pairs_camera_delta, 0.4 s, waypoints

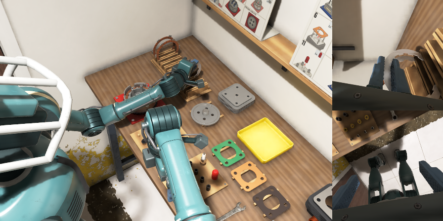R -5 160 870, 0 66 75, 32 71 -63, 110. L 110 -180 1388, 47 -47 75, -24 75 62, 13. Base. Camera 1047, 0 -66 -75

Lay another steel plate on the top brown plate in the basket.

R: position x=+0 y=+0 z=+0 | L: position x=-33 y=-29 z=-58 rotation rx=+0.5 ry=-0.2 rz=+0.4 grip=-13 | base forward=-1 left=+0 turn_left=+0.0
